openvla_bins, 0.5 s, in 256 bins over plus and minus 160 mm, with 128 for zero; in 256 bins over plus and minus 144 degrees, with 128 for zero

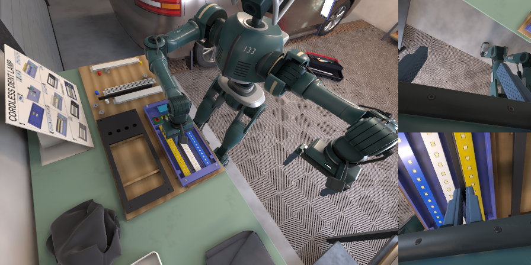R -91 33 760, -12 57 82, -86 34 -37, 7. L 305 126 525, -12 56 82, -69 -64 34, 110. Base. Camera 1564, 12 -56 -82

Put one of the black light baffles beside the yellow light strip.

130 135 143 128 128 128 0 128 128 128 128 128 128 255 128 128 128
